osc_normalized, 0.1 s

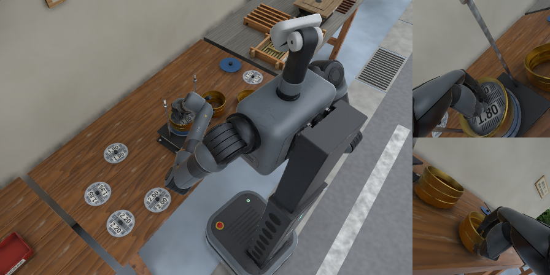R 378 -312 54, 35 -12 -93, 89 -26 37, 22, tips 17 27 123, 25 66 124, 6 66 125, -14 66 121. L 522 42 138, 0 -1 -100, -100 0 0, 8, tips 16 -35 123, 24 -58 125, 6 -61 125, -13 -53 121. Base. Camera -253 583 1274, 43 -38 -82, -66 -75 0

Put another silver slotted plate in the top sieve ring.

[0.000, 0.000, 0.000, 0.000, 0.000, 0.000, 0.53, 0.000, 0.000, 0.000, 0.000, 0.000, 0.000, 0.000, 0.000, 0.000, 0.000, 0.000, 0.000, 0.000, 0.000, 0.000, 0.000, 0.000, 0.000, 1.00, 0.000, 0.000, 0.000, 0.000, 0.000, 0.000, 0.000, 0.000, 0.000, 0.000, 0.000, 0.000, 0.000, 0.000, 0.000]
